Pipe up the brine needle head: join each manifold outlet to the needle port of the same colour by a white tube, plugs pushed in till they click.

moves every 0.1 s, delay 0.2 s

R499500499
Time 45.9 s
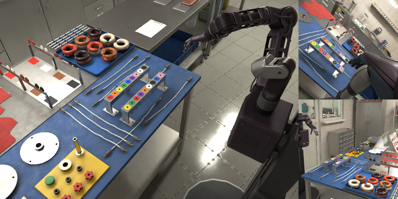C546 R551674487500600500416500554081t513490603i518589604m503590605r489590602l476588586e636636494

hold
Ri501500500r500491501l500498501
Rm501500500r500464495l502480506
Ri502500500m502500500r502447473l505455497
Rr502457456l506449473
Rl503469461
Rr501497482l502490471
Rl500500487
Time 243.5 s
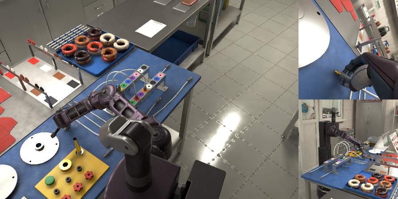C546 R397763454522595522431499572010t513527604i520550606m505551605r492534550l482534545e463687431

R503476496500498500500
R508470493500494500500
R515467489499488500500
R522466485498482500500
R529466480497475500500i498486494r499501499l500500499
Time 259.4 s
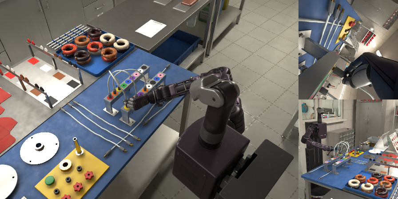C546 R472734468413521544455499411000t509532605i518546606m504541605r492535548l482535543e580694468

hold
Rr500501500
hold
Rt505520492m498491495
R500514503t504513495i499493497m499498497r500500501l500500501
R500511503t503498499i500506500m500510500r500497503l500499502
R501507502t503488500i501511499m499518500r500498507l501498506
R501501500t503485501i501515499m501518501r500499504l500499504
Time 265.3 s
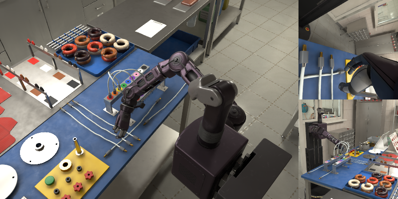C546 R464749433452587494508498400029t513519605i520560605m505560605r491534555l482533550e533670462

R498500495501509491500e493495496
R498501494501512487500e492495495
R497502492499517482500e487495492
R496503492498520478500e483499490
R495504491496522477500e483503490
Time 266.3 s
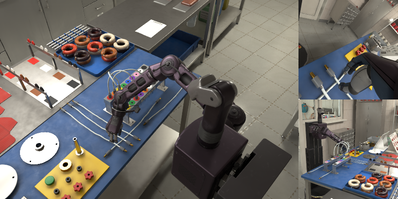C546 R463752428501600499459499409029t513519605i520560605m505560605r491534555l482533550e524670457

R498502496494512490500
R499501497496508494500
R500500497498504497500
R500500498
hold
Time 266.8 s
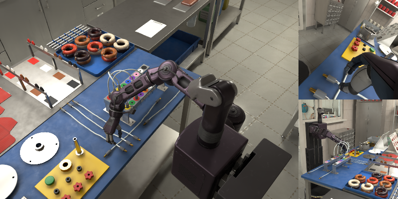C546 R463753427519597486440500420029t513519605i520560605m505560605r491534555l482533550e522676456

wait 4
R501500499
hold
hold
hold
R504504496500499500500
R507509494500498500500e505509503
R511516491500497500500
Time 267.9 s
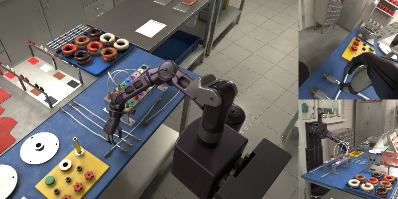C546 R463753427519597485440500420029t513519605i520560605m505560605r491534555l482533550e522676456

R512520490500496500500
R510521491
R505519494
R502514497
R501510498
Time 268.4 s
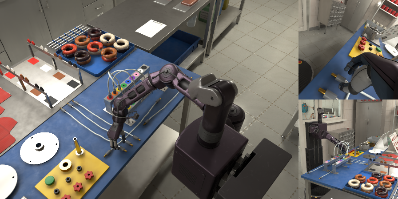C546 R467760424520597486443500418029t513519605i520560605m505560605r491534555l482533550e524681456

R500505499
hold
hold
Rt500505500i500496500m500496500
hold
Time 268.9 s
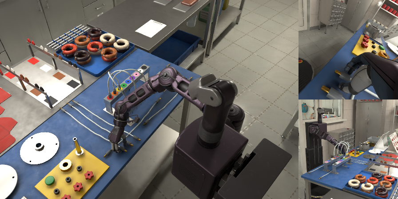C546 R468765423520597486443500418029t513519605i520560605m505560605r491534555l482533550e523685456

Rt500505500i500496500m500496500
Rt500504500i500496500m500496500
Rt500504500i500496500m500496500
Rt500504500i500496500m500496500
Rt500505500i500496500m500496500
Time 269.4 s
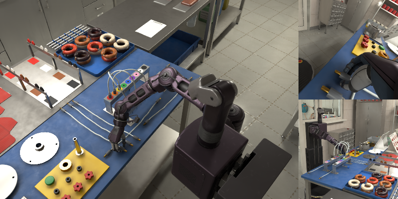C546 R468765423520597486443500418017t513525605i520554605m505554605r491534555l482533550e523685456

Rt499500500i500496500m500501500
Rt500506498i500498499m500498499
Rt501516494i499494498m500493497r500500498l500500498
Rt503525490i498490496m499489495
Rt503524490i498489496m499488495r500500497
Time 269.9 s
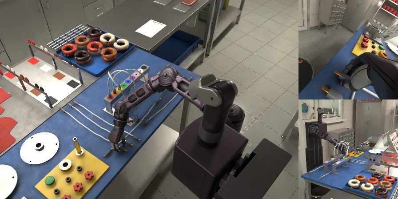C546 R468765423520597486443500418013t513527605i520551605m505553605r491534555l482533550e523685456

Ri498488495l501500498
Ri498487495r500500498
Rr500500498l501500498
Rr500500498l500500498
hold
Rr500500498l500500498
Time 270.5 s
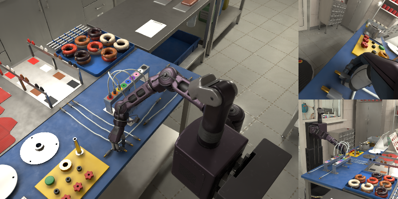C546 R468765423520597486443500418010t513529604i519551605m505552605r492534551l483533546e523685456

R500499499
R500496499
R500491499r500501498l500501499
R500486498
R500479499
R499472500501500501500
R498463503503499504500
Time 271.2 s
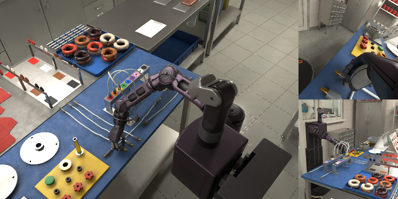C546 R468762423520597486443500418010t513529604i519551605m505552605r492534548l482534543e524683456

R497455506504499507500
R496448511506499511500
R495444514508499513500
R493441517509499516500
R491437519510498519500
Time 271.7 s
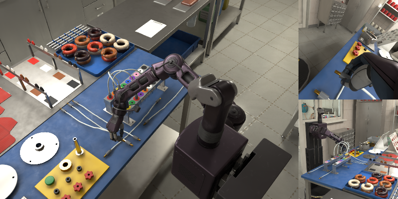C546 R466744426512599491444499417010t513529604i519551605m505552605r492535548l482534543e528668459

R491437521511498520500
R492441520511499519500
R493450516509499516500
R494459513507499514500
R495470509505499510500
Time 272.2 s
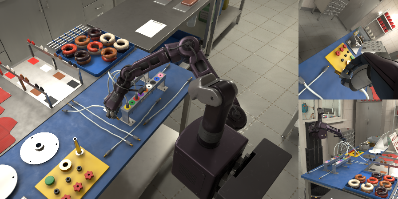C546 R462716436482598508447497416010t513529604i519551605m505552605r492535548l482534543e541650461

R497480506504500507500
R498489503
hold
hold
hold
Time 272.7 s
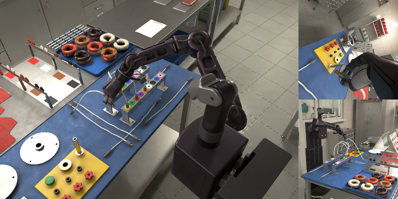C546 R459702442467593515448495415010t513529604i519551605m505552605r492535548l482534543e547645462

hold
hold
R500499498 B500499502
Rt501523490m500488494r500501499l500501500 B500494506
B499486513
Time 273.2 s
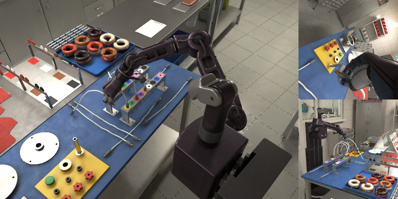C546 R459702442467593515448495415010t513529604i519551605m505552605r492535548l482534543e547645462

B499478521
R503500501500500501500 B499471528
B499465535
B499459541
B499453546
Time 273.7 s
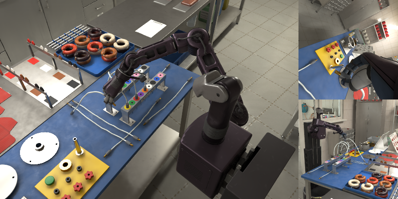C546 R460701441466593514453496412010t512529604i519551605m506552605r492535547l482535543e547645467

B499447552
B499442557
B499440560
B499436563
B500434565
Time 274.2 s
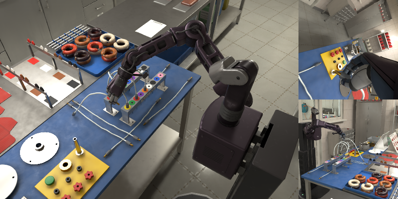C546 R464702442464593508468495405010t512529604i519551605m506552605r492535547l482535543e545645482

B500432566
Rt503523490r500501500 B500431568
B500431568
B500432567
B500434565
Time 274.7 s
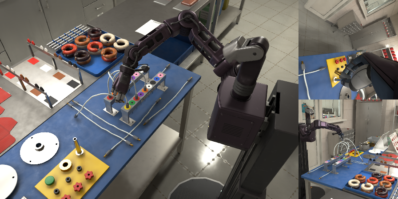C546 R468702445463593499491495401010t512529604i519551605m506552605r492536547l482535543e539645502

B499438561
B499442557
B499445555
B499451549
B499456544
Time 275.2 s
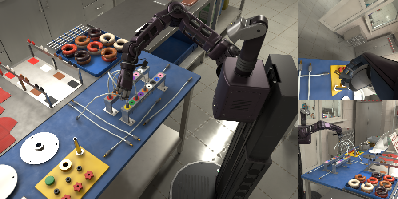C546 R472702448464593491514495401010t513529604i519551605m506552605r492536547l482535543e528645519

B499462537
B499469531
B499475524
R501499498 B499483517
B499490510
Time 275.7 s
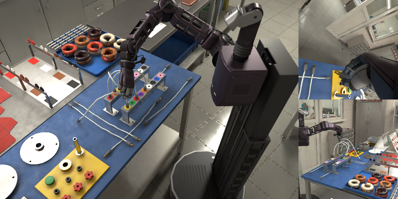C546 R474702450466593485528495404010t513529604i519551605m506552605r492536547l482535543e518645529

hold
hold
hold
hold
hold
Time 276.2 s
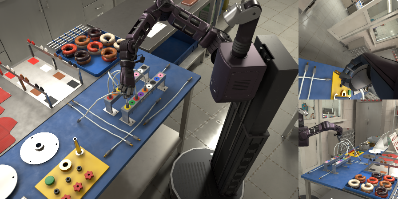C546 R474701450466593484532495405010t513529604i519551605m506552605r492536547l482535543e516645531

hold
hold
hold
hold
hold
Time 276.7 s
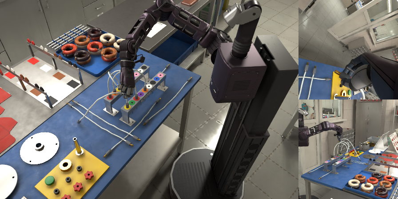C546 R474701450466593484532495405010t513529604i519551605m506552605r492536547l482535543e516645531

R498498501500501501500
R493496504500501502500
R485493508500502503500
R477491512500503505500
R468487517500505506500
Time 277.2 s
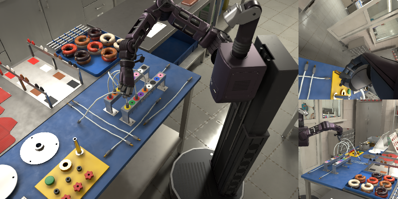C546 R473701451465592484531495405010t513529604i519551605m506552605r492536547l482535543e516645531

R460484521500506508500
R454480523500507510500
R451477524500507512500
R454475522500506513500
R459475519499505514500
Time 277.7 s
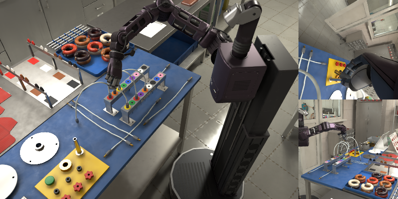C546 R456695460455588487524498403010t513529604i519551605m506552605r492536547l482535543e516646532

R468480514499504514500
R476488510499502513500
R486500505499501511500
R493510503498500509500
R498520504498498507500
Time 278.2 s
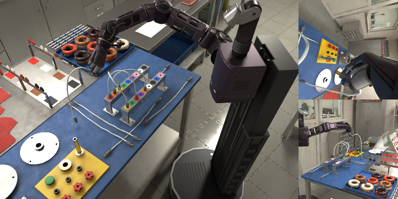C546 R437685469437577490517501401010t513529604i519551605m506552605r492536547l482535543e515648531

R501526509499496506500
R503529517499493506500
R504528524498491507500
R505525531497488508500m499487493
R505523538497486509500
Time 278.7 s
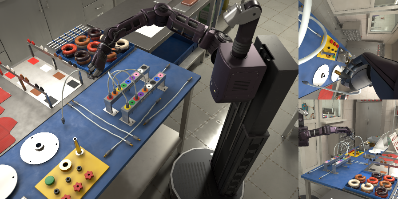C546 R435694473429568485521501402010t513529604i519551605m506552605r492536547l482535543e515657537

R506522542497484510500
R507521542496484510500t503522491
R511522541495485510500
R514523539495486511500
R518525536494488511500
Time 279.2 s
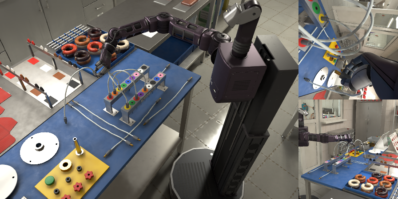C546 R437705490425556465543500410010t513529604i519551605m505551605r492536547l482535543e519675549

R522526534493490511500
R525526530493492510500
R528525525493493510500
R529522519494494509500
R530519513495495508500
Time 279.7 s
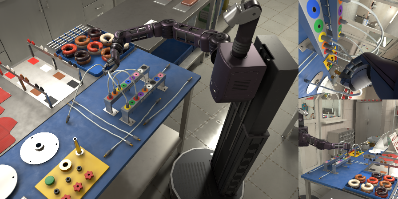C546 R445717507425539446559500419010t514528604i519551605m505551605r492536547l482535543e528688558

R529514506496497506500
R528510499497497503500
R525506493
R522503489499499501500
R518501489
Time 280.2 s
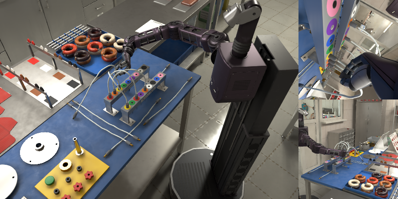C546 R459725513426525438564500423010t514528604i519551605m505551605r492536547l482535543e538694565

R515499491
R510499493
R507500495
hold
hold
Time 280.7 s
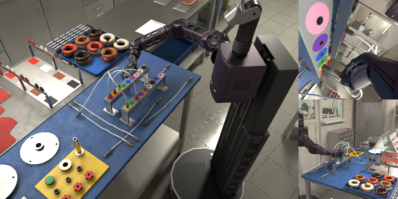C546 R467726509426524437565500424010t514528604i519551605m505551605r492536547l482535543e544693569

hold
R500505499
R500512499499500501500e496503497
R500519499498500501500
R499522499498500501500
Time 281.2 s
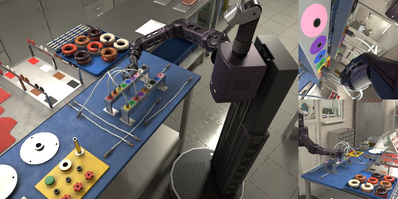C546 R467726509426524437565500424010t514528604i519551605m505551605r492536547l482535543e544693569

R500519499
R500513499499500501500t501523490m499488494
R501508499
R501505499
hold
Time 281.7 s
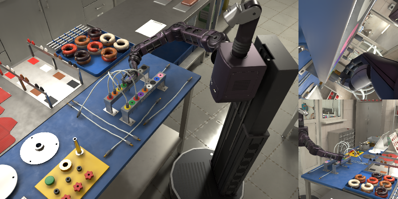C546 R467735509426522436565499424010t514528604i519551605m505551605r492536547l482535543e542697567

hold
hold
R500501499
hold
R500499499
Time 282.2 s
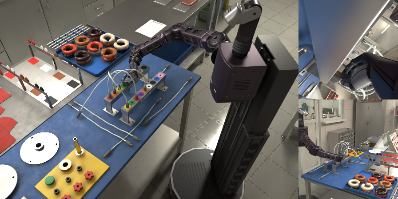C546 R467736509426521436565499424010t513529604i519551605m505551605r492536547l482535543e542698566

R500496499
R500494499
R501492499
R501494499
R501496499
